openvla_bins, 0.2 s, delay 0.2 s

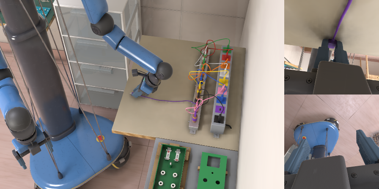R -367 215 1340, 4 63 78, -79 50 -37, 94. L -27 -8 1765, -53 40 75, -28 75 -60, 15. Base. Camera 1387, -3 -63 -78

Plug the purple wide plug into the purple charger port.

128 128 128 128 128 128 255 133 117 110 122 143 114 0 128 128 128
